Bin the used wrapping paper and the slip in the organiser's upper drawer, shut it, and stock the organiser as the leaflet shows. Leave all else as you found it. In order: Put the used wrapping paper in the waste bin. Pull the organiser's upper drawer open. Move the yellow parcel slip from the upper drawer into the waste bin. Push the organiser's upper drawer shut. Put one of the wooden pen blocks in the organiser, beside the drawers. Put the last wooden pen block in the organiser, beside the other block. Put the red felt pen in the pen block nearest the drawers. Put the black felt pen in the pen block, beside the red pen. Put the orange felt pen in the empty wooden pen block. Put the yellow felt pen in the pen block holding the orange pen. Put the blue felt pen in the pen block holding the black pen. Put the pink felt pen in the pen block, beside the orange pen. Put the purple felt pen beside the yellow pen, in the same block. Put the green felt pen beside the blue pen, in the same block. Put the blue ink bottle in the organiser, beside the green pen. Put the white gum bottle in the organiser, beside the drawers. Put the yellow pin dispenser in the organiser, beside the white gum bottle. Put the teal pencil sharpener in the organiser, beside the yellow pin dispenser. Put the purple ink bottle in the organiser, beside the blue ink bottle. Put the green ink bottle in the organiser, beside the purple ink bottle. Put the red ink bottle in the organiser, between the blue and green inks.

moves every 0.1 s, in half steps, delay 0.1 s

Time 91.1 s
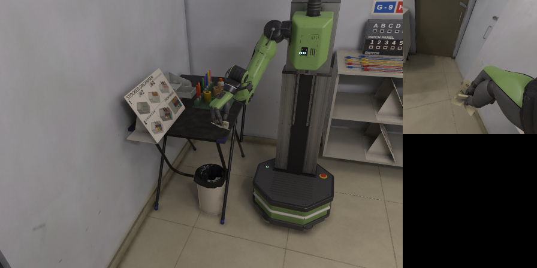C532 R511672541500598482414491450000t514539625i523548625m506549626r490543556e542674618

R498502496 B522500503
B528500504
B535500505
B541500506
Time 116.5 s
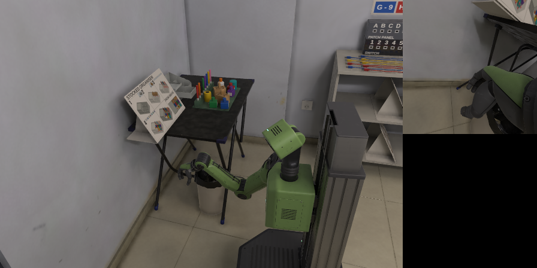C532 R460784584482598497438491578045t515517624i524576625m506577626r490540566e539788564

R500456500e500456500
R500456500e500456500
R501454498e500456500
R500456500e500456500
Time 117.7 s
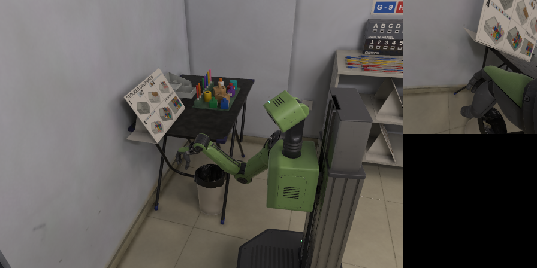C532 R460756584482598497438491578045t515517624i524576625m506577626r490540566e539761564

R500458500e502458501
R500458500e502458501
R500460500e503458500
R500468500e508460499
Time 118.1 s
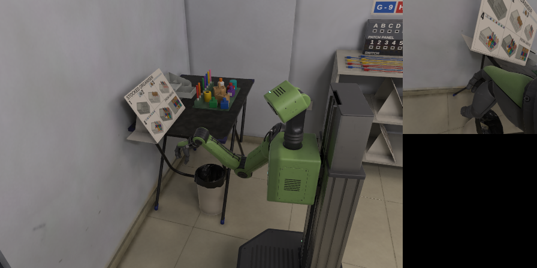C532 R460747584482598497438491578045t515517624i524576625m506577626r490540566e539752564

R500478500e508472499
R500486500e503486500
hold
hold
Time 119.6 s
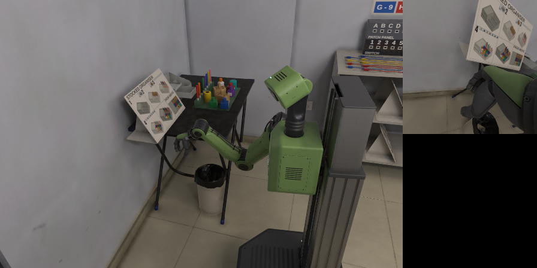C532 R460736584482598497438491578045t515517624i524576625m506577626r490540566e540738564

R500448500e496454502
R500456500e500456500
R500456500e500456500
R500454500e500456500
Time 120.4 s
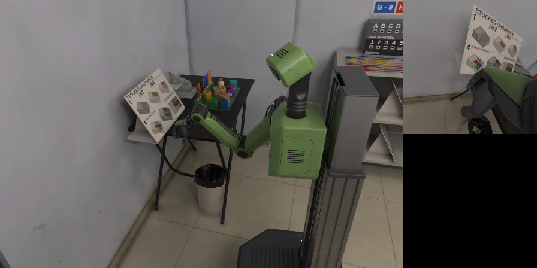C532 R460716584482598497438491578045t515517624i524576625m506577626r490540566e540719565

R500456500e499456502
R500456500e500458500
R500458500e502458501
R500458500e500458500
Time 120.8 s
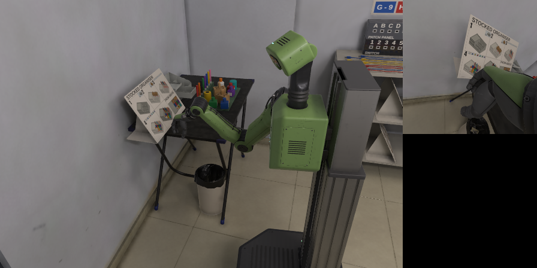C532 R460707584482598497438491578045t515517624i524576625m506577626r490540566e539710564

R500460500e502458501
R500456500e500458500
R500456500e500458500
R500456500e500458500
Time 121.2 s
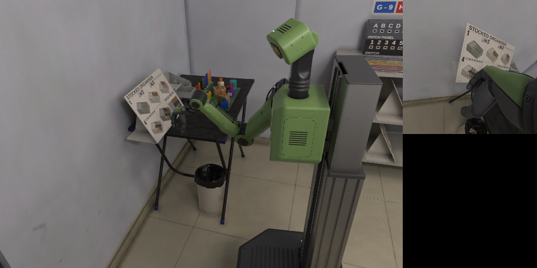C532 R460698584482598497438491578045t515517624i524576625m506577626r490540566e540701564

R500458500e500458500
R500460500e503458500
R500456500e500456500
R500454500e500456500
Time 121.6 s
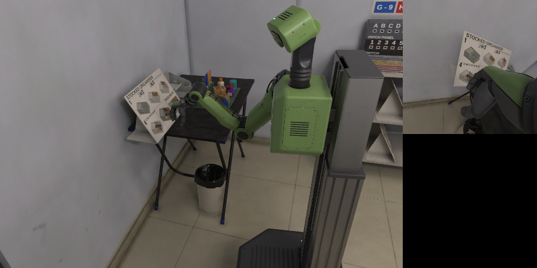C532 R460689584482598497438491578045t515517624i524576625m506577626r490540566e540692565

R500456500e500458500
R500458500e500458500
R500460500e503460500
R500466500e506462499
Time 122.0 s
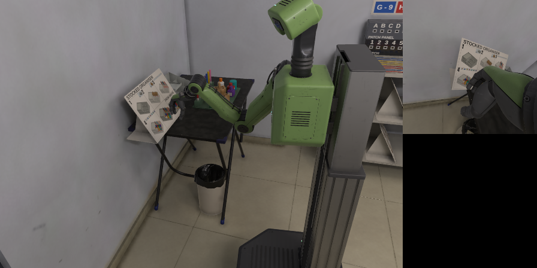C532 R460680584482598497438491578045t515517624i524576625m506577626r490540566e540683565

R500478500e508470499
R500486500e506482499
hold
hold
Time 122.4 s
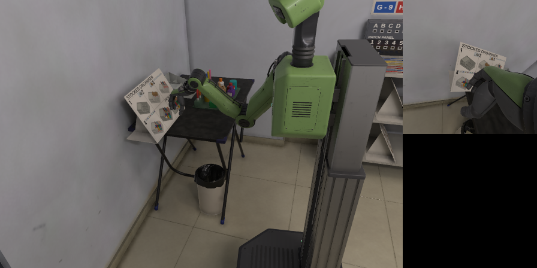C532 R460674584482598497438491578045t515517624i524576625m506577626r490540566e541676564

R496500488502492501500t500499500i500501500m500501500
R494500474505484503500t500490500i500510500m500510500
R493502458508476506500t500487500i500513500m500513500
R491500450511472508500t500490500
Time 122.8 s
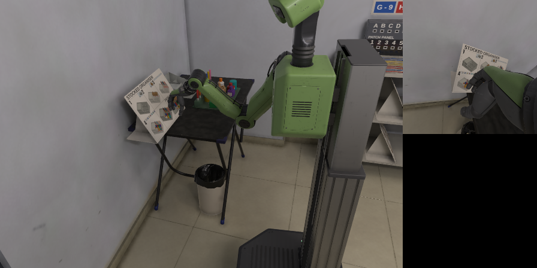C532 R459675582482598498434489574050t515514625i524580625m506580626r490540566e541678563

R492498443513468509500
R492496438515466510500
R495494438516466512500
R497492439515468513500
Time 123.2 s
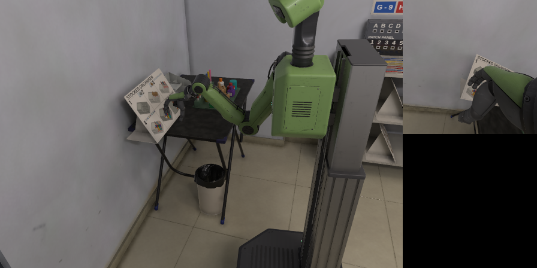C532 R457674571475597502420478556070t515504625i524589625m506590626r490540566e544682555

R499488443515472513500
R500486448515474513500
R500488458514480512500
R501490471509486509500
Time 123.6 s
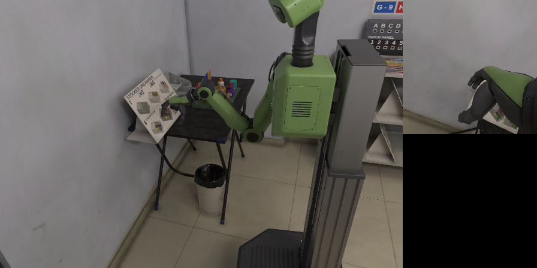C532 R456672559466594508413465535070t515504625i524590625m506590626r490540566e547686546

R502494484504494505500
hold
hold
R498500499500500500500
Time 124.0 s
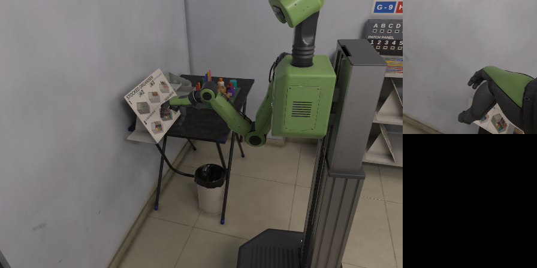C532 R456670556461592509413460528070t515504625i524590625m506590626r490540566e549688542

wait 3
B500500498
B499500494
B498500489
B498500483
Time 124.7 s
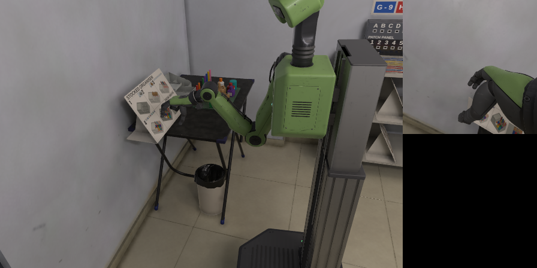C532 R457670557461592510413460529070t515504625i524590625m506590626r490540566e549688542

B497500477
B496500471
B495500466
B495500461
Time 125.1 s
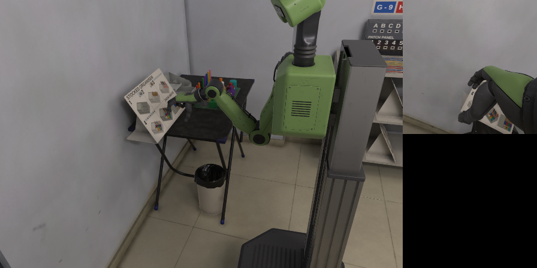C532 R464670565462592512415460535070t515504625i524590625m506590626r490540566e554688544

B494500456
R502500501 B493500451
B492500446
B492500441
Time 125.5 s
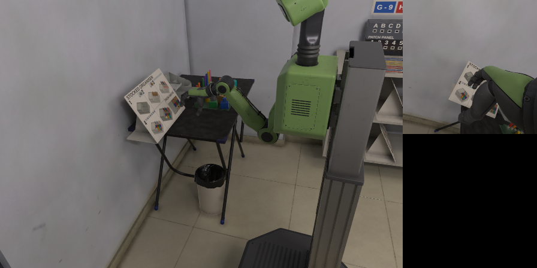C532 R479670580464592517421460546070t515504625i524590625m506590626r490540566e564688547

B491501437
B491501433
B490501430
B490501426
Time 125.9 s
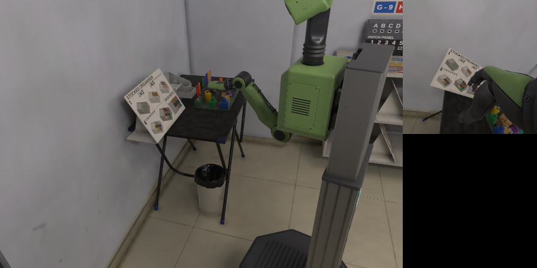C532 R503670597468592524431460560070t515504625i524590625m506590626r490540566e580688548

B489501423
B489501421
B488501418
R502500501 B488501415
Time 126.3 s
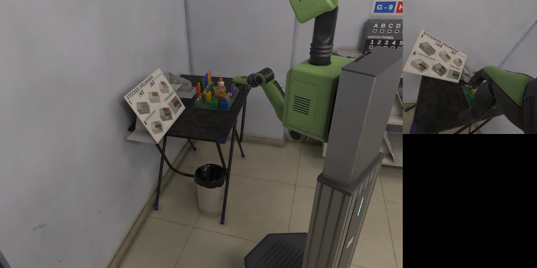C532 R535670611474592531446460574070t515504625i524590625m506590626r490540566e599688546

B488501414
B488501413
B487501412
B487501410
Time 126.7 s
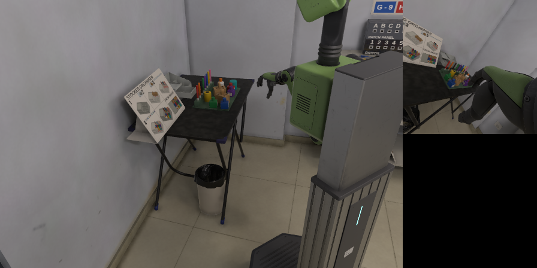C532 R574671618482592536466460585070t515504625i524590625m506590626r490540566e620688539

R501498498 B488501410
B488501410
B488501412
B487501413
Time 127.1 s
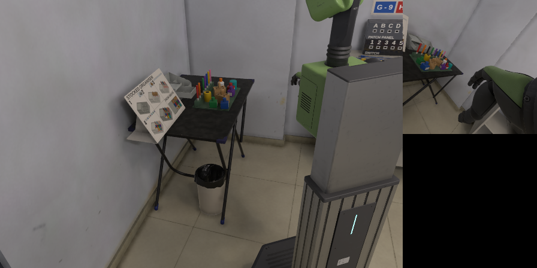C532 R615670614492592540490460591070t515504625i524590625m506590626r490540566e638688527

B488501414
B488501415
B489501417
B489501420
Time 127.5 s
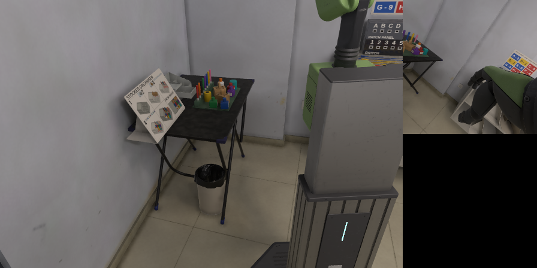C532 R652670601502592540513460591070t515504625i524590625m506590626r490540566e653688510

B489501423
B489501426
B490501429
B491501433
